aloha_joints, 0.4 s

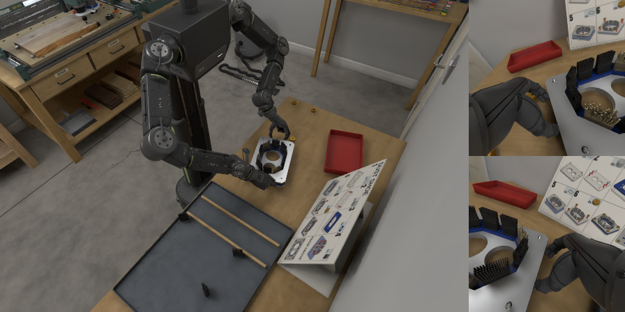R joints 58 49 -103 91 40 -17 71, 491 -157 887, -13 39 -91, 98 20 -5, 49, tips 9 9 104, 17 71 105, 6 71 105, -9 34 55, -18 33 50. L joints 31 40 -83 112 -6 -68 122, 412 81 885, 14 -39 -91, -90 -43 4, 50, tips 9 -8 104, 17 -70 105, 5 -71 105, -8 -34 56, -18 -32 51. Torso joints 885. Base. Camera 823 -736 1873, -41 48 -78, 80 59 -5
[0.534, 0.694, -1.445, 1.950, -0.108, -1.194, 2.122, 0.61, 0.009, -0.008, 0.104, 0.017, -0.070, 0.105, 0.005, -0.071, 0.105, -0.008, -0.034, 0.056, -0.018, -0.032, 0.051, 1.021, 0.861, -1.790, 1.593, 0.695, -0.293, 1.234, 0.61, 0.009, 0.009, 0.104, 0.017, 0.071, 0.105, 0.006, 0.071, 0.105, -0.009, 0.034, 0.055, -0.018, 0.033, 0.050, 0.885, 0.000, 0.000, 0.000]

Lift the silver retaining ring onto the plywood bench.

[0.544, 0.697, -1.436, 1.987, -0.093, -1.215, 2.107, 0.63, 0.019, -0.007, 0.104, 0.023, -0.071, 0.105, 0.006, -0.071, 0.105, -0.008, -0.034, 0.055, -0.018, -0.032, 0.051, 1.029, 0.879, -1.777, 1.637, 0.690, -0.313, 1.239, 0.62, 0.019, 0.008, 0.105, 0.022, 0.071, 0.105, 0.006, 0.071, 0.105, -0.009, 0.034, 0.055, -0.018, 0.033, 0.050, 0.885, 0.000, 0.000, 0.000]
